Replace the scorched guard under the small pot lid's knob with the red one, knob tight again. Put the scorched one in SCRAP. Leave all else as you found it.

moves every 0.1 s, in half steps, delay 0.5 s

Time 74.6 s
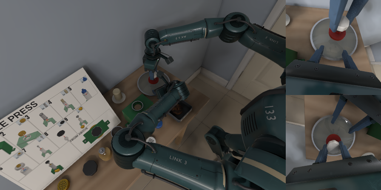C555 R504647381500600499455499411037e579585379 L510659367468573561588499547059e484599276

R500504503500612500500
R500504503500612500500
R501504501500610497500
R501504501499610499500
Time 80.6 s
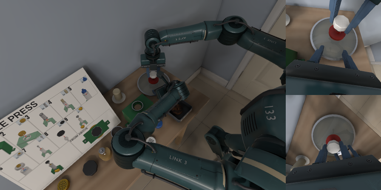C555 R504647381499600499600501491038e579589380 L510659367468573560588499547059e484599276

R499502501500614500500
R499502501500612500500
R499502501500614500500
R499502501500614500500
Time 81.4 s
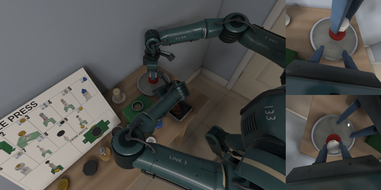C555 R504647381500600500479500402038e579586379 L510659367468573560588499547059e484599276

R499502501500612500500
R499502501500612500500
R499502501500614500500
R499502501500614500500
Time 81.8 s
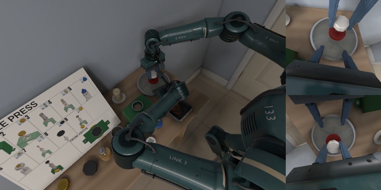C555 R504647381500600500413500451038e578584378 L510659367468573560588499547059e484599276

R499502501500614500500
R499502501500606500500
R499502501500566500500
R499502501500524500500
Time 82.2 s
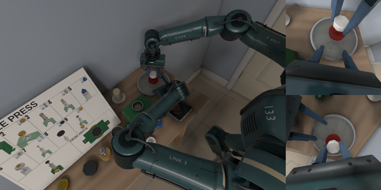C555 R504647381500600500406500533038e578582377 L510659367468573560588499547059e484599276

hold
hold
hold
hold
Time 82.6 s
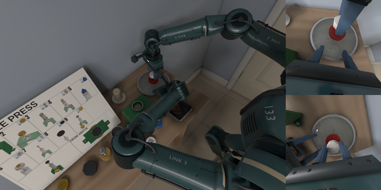C555 R504647381500600499460500592038e577580376 L510659367468573560588499547059e484599276

hold
R499504501
hold
hold
R499504501500500500513
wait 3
R500500500500474500500
R499500501500430500500
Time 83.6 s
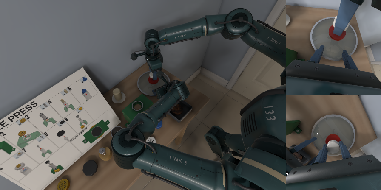C555 R504647381500600499470501596038e577580375 L510659367468573560588499547059e484599276

R499502501499398499500
R499502501499388499500
R501502501500388500500
R500502503500388500500
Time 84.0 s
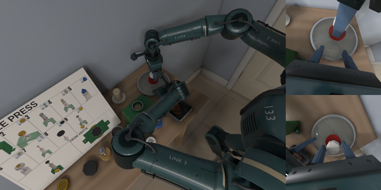C555 R504648381500600499468500595051e577580375 L510659367469573560588499547059e484599276

R499502501500388500500e500504503
R497502500500386500500
R500502500500388500500
R500502500499386499500
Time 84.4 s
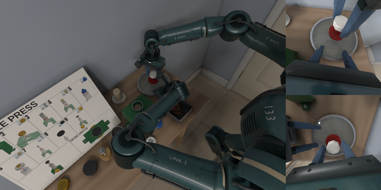C555 R504648381500600499412501548051e577582376 L510659367469573560588499547059e484599276

R499502501500386500500
R499502501499388501500
R500502503499388501500
R500502503500388500500
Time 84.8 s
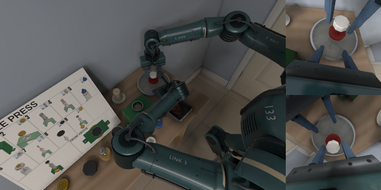C555 R504648381500600500406500467051e578583377 L510659367468573560588499547059e484599276

R499502501500386500500
R497502500500388500500
R499502501500388500500
R500502500499386499500e499502499
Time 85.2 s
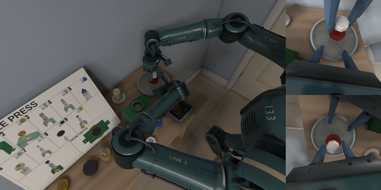C555 R504648381499600500462500407051e578586379 L510659367468573560588499547059e484599276

R499502501500386500500
R499500501500388500500
R500502503500388500500
R499502501500388500500
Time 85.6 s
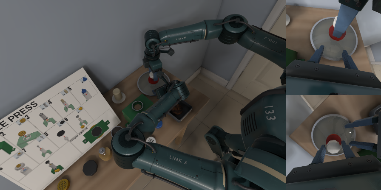C555 R504648381499600500544500410051e579588380 L510659367468573560588499547059e484599276

R499502501500386500500
R500502500499388499500
R501502501499388499500
R499502501500386500500
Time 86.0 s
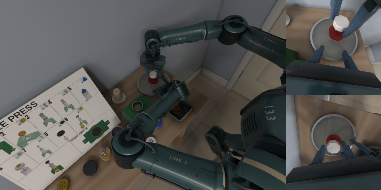C555 R504648381499600500596500474051e579588380 L510659367468573560588499547059e484599276

R499502501500412500500
R499502501500458500500
hold
hold
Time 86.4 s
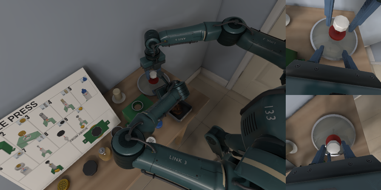C555 R504648381500600499584501555051e579590380 L510659367468573560588499547059e484599276

R500502500500500500460
R500502500500500500460
R500502503500500500460
R499500501500500500462
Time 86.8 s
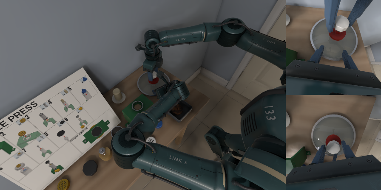C555 R504648381500600499546501589051e579591381 L510659367468573560588499547059e484599276

R499500501500508500500
R499502501500548500500
R499502501500590500500
R499502501500608500500e500488497
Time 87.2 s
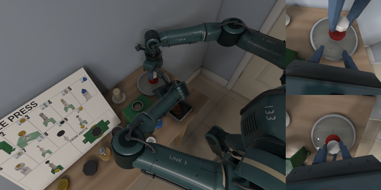C555 R504648381500600500546501589037e579591381 L510659367468573560588499547059e484599276

R499502501500612500500
R499502501500614500500
R499502501500612500500
R499502501500612500500
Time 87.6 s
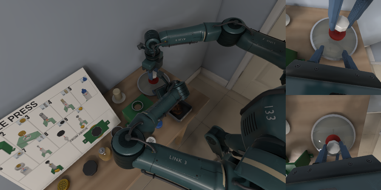C555 R504648381500600500566501575037e579591381 L510659367468573560588499547059e484599276

R499502501500612500500
R499502501500612500500
R499502501500612500500
R499502501500614500500
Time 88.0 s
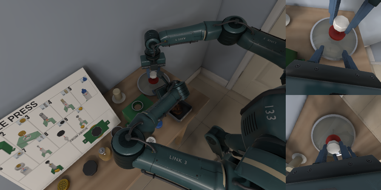C555 R504648381500600499600500501037e579589380 L510659367468573560588499547059e484599276

R499502501500614500500
R499502501500612500500e500486494
R499502501500614500500
R499502501500612500500
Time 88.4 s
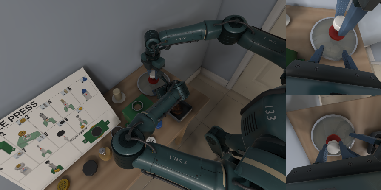C555 R504648381500600499568500426037e579588380 L510659367468573560588499547059e484599276

R499502501500612500500
R499502501500614500500
R499502501500614500500
R499502501500614500500
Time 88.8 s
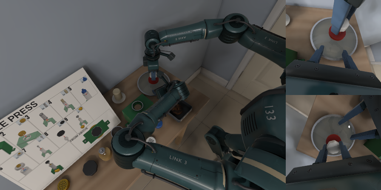C555 R504648381500600499489499401037e579586379 L510659367468573560588499547059e484599276

R499502501500612500500
R499502501500612500500
R499502501500612500500
R499502501499612499500
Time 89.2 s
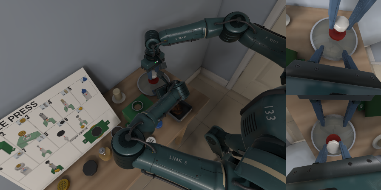C555 R504648381499600499419499442037e578585379 L510659367468573560588499547059e484599276

R499502501499614499500e495488488
R500502500499614499500
R500502500499604499500
R500502500499566499500
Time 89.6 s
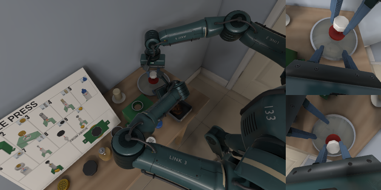C555 R504648381499600500403500522037e578583378 L510659367468573560588499547059e484599276

hold
hold
hold
hold
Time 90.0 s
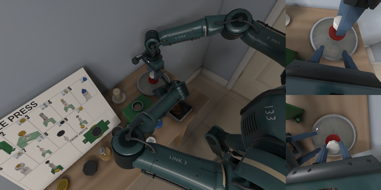C555 R504648381499600500451500587037e578581376 L510659367468573560588499547059e484599276

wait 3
R500502500499500499514
hold
hold
R500500500500500500500
R500500500500476500500
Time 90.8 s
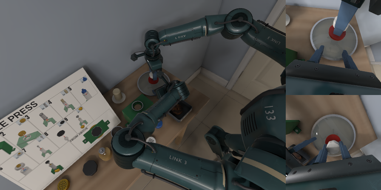C555 R504648381500600500469500595037e577580375 L510659367468573560588499547059e484599276

R500500503500430500500
R500502503500398500500
R499502501500388500500
R499502501500386500500
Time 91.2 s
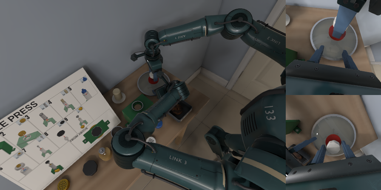C555 R504648381500600499469501595051e577580375 L510659367468573560588499547059e484599276

R500502503500388500500
R499502501500388500500
R497502500499386499500
R499502501499386499500
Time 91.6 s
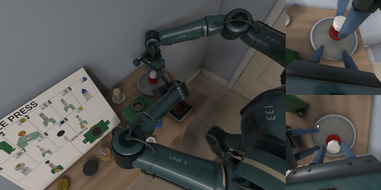C555 R504648381500600500424500565051e578581376 L510659367468573560588499547059e484599276

R500500503500386500500
R499500501500388500500
R499502501500388500500
R499502501500388500500e503502503
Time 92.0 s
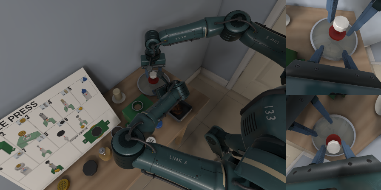C555 R504648381500600500401500487051e578583378 L510659367468573560588499547059e484599276

R499500501499388501500
R499500501499388501500
R501502501500388500500
R500502500500386500500
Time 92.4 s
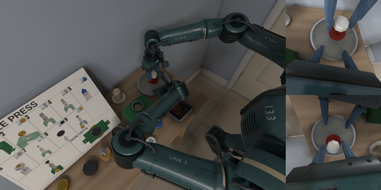C555 R504648381500600500445500417051e578586379 L510659367468573560588499547059e484599276

R499502501500386500500
R499502501500388500500
R499502501500388500500
R499502501500386500500
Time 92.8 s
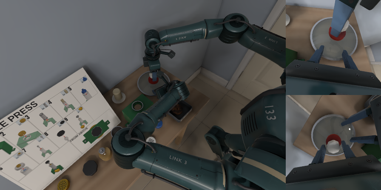C555 R504648381499600499525500403051e579587380 L510659367468573560588499547059e484599276

R499502501500386500500
R499500501500388500500
R500500503500388500500
R500500500500388500500
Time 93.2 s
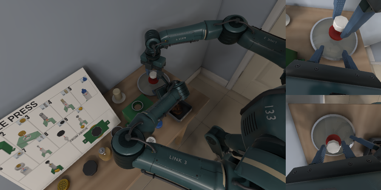C555 R504648381499600499589501455051e579589381 L510659367468573560588499547059e484599276

R500502500501386499500e497498497
R499502501500412500500
R499502501500458500500
hold
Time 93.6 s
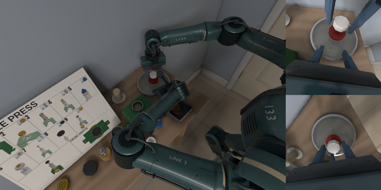C555 R504648381499600499593501537051e579590381 L510659367468573560588499547059e484599276

R499502501499498499500
hold
hold
hold
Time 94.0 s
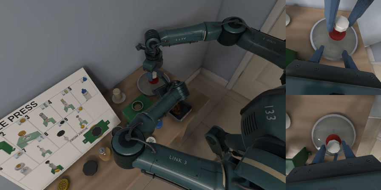C555 R504648381499600499547501588051e579590381 L510659367468573560588499547059e484599276

R500502500500500500460
R500502500500500500460
R500500503500500500460
R499500501500500500460
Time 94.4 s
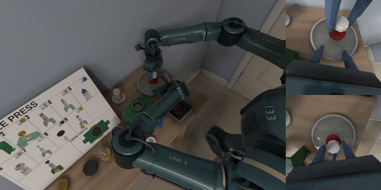C555 R504648381500600499545501589051e579591381 L510659367468573560588499547059e484599276

hold
hold
R499500501500526500500
R499500501500572500500
R499500501500602500500
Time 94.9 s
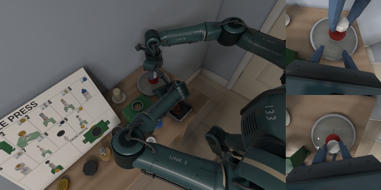C555 R504648381500600499545501589038e579591381 L510659367468573560588499547059e484599276

R499500501500610500500
R499500501500612500500
R499500501501614499500
R499502501501614499500
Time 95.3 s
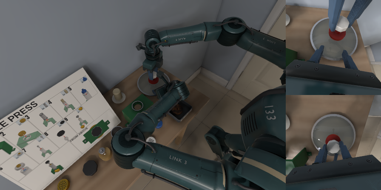C555 R504648381500600499558501581038e579591381 L510659367468573560588499547059e484599276

R499502501499614499500
R499502501499614499500e496488493
R499502501500612497500
R499502501499614499500
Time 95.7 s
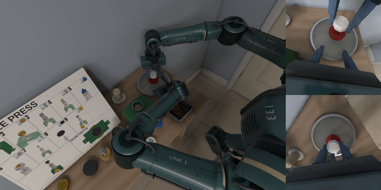C555 R504648381499600499599501513038e579590381 L510659367468573560588499547059e484599276

R499502501499614499500
R499502501499612499500
R499502501499612499500
R500502500499614499500
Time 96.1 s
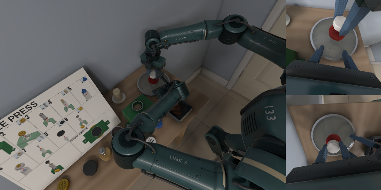C555 R504648381499600499575500434038e579588380 L510659367468573561588499547059e484599276

R500502500499614499500
R500502500499614499500
R500502500499612499500
R500502500499614499500
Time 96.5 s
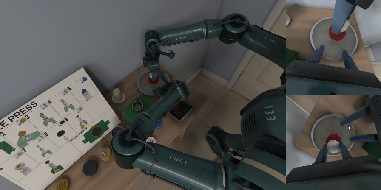C555 R504648381499600500500500400038e579587379 L510659367468573560588499547059e484599276

R500502500499612499500
R500502500500612500500
R500502500500614500500e496486493
R500502500500614500500
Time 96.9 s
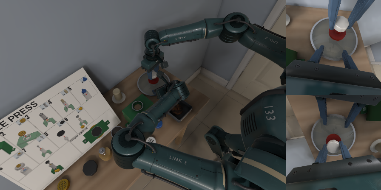C555 R504648381500600500425500434038e578585379 L510659367468573560588499547059e484599276

R499502499500612500500
R499502499500614500500
R499502499500614500500
R500502500500588500500
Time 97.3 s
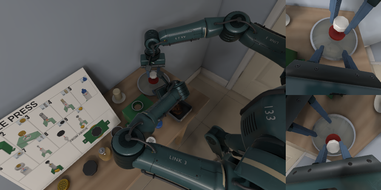C555 R504648381500600500401500512038e578584378 L510659367468573560588499547059e484599276

R500502500500542500500
hold
hold
R497502500500500500513
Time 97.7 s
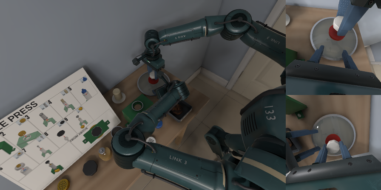C555 R504648381500600499444500583038e578581376 L510659367468573560588499547059e484599276

hold
hold
R500500503
R500500503500492500500
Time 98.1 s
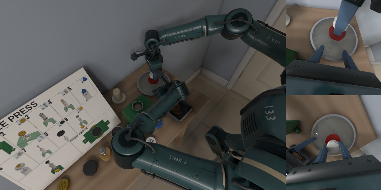C555 R504648381500600499470501595038e578580376 L510659367468573560588499547059e484599276

R500500503500452500500
R500502500499408499500
R500502500499388499500
R500502503500386500500
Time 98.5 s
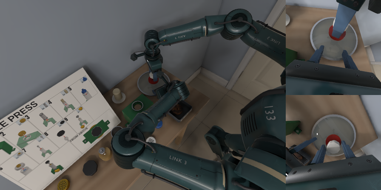C555 R504648381500600499470501596051e577581376 L510659367468573560588499547059e484599276

R500502503499386501500
R499502501500386500500
R499502501500386500500
R499502501500386500500e501502501
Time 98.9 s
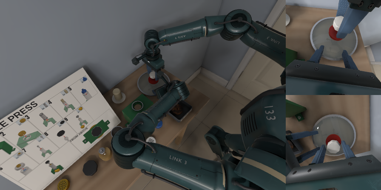C555 R504648381500600499431501573051e578581376 L510659367468573560588499547059e484599276

R499502501499386501500
R497500500499386501500
R499502501500386500500
R500502503500386500500
